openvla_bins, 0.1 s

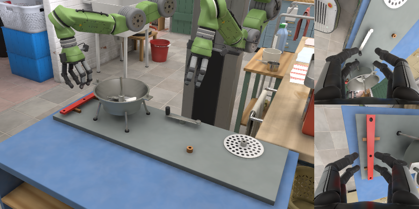R -307 -83 1155, 15 91 39, 86 8 -51, 37, tips 18 -27 147, 18 26 147, -18 26 147, -18 -26 147. L 122 -82 1017, -24 93 27, -3 27 -96, 37, tips 19 27 147, 18 -26 147, -18 -26 146, -18 26 146. Base. Camera 595, 4 -87 -48

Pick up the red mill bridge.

131 139 129 128 128 128 75 128 128 128 128 128 128 128 128 128 128 128 128 128 128 128 128 128 128 75 128 128 128 128 128 128 128 128 128 128 128 128 128 128 128
